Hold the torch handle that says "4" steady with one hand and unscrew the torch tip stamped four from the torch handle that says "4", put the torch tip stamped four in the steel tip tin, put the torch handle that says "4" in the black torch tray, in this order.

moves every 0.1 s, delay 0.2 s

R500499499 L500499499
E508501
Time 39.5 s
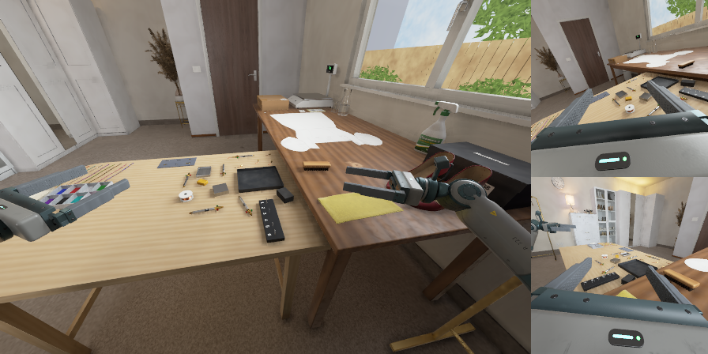C533 R563575363410507543544514589128e652603261 L398560343529507595595511470128e350616227 E492533

E528503
E558505
E592508
E622511
E645513
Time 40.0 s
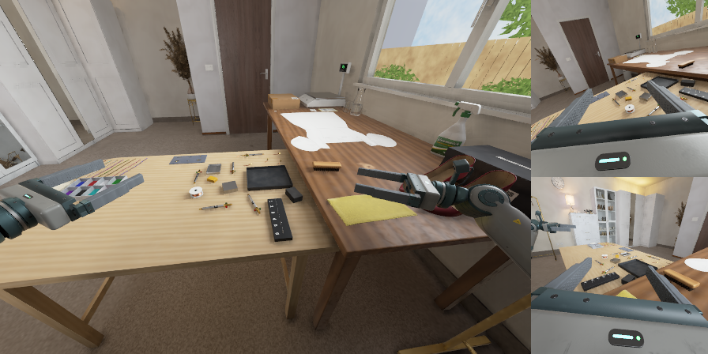C533 R570575359413507548548514586128e654603253 L405560348534507594593511465128e351616235 E498533

E658515
E661515
E653514
E636512
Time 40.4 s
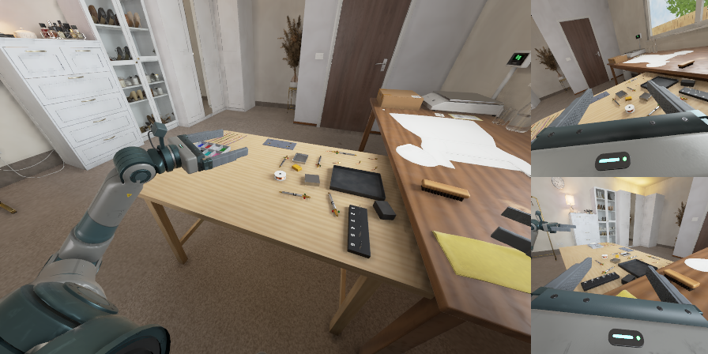C536 R627575313445507583583514554128e651603180 L475560381574507567566511425128e375616307 E529536

E609510
E575507
hold
hold
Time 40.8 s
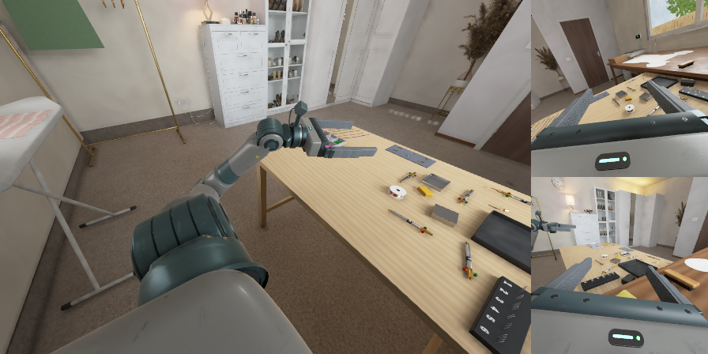C539 R651572224504507600599514495128e592600102 L567557368599507511510511401128e442613365 E563539

hold
hold
hold
hold
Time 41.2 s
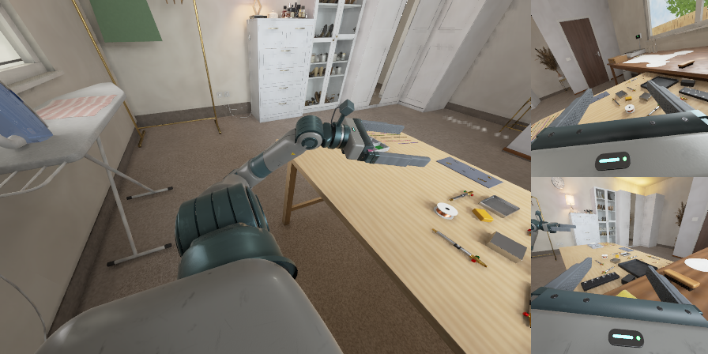C540 R645573198524507597596514475128e564601090 L592558356599507491490511401128e468615379 E571540

hold
E496500
E479500
E451501
E418501
E387501
E362502
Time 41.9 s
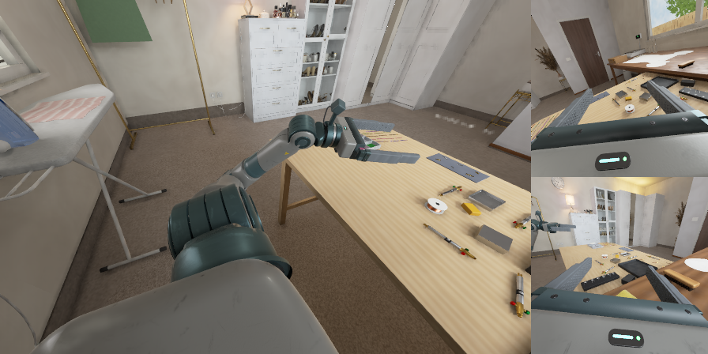C540 R646573203520507598597514479128e568601093 L587558359600507494494511401128e463615377 E568540

E344502
E334502
E334502
E343502
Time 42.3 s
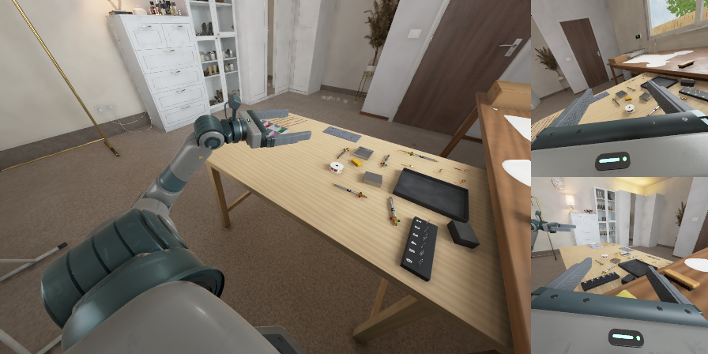C541 R642576267475507597596514523128e620604133 L520561380592507539538511408128e401617343 E538541

E360502
E385502
E417501
E452501
